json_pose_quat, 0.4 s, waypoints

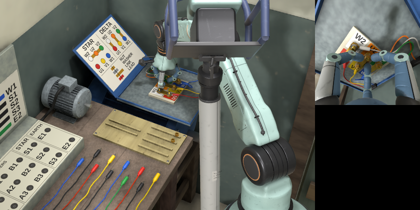R 588 60 31, 1 1 -100, 80 -60 0, 20, tips 0 -18 133, 16 9 133, -15 9 132. Base. Camera -847 685 1344, 68 -28 -67, -37 -93 2
{"arm": {"position": [0.588, 0.060, 0.031], "rotation": [0.000, -0.895, -0.447, -0.005], "gripper": 0.020, "thumb": [0.000, -0.018, 0.133], "index": [0.016, 0.009, 0.133], "middle": [-0.015, 0.009, 0.132]}, "base": [0.000, 0.000, 0.000]}

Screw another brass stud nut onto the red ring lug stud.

{"arm": {"position": [0.588, 0.060, 0.032], "rotation": [-0.002, -0.633, -0.774, -0.006], "middle": [-0.015, 0.010, 0.132]}}
